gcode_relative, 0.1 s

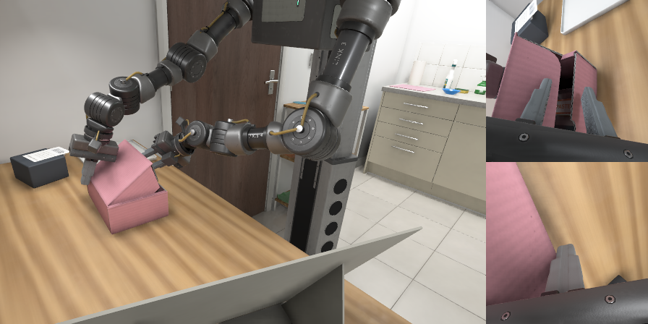R 676 -65 77, 35 -2 -94, 93 13 34, 0. L 503 -76 105, 63 -58 -52, -67 -7 -74, 39. Base. Camera 611 764 468, -42 -82 -40, -90 43 6

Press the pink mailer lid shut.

T2 G91 G1 X0.0 Y0.0 Z0.0 A0.0 B0.0 C0.0 S39.7
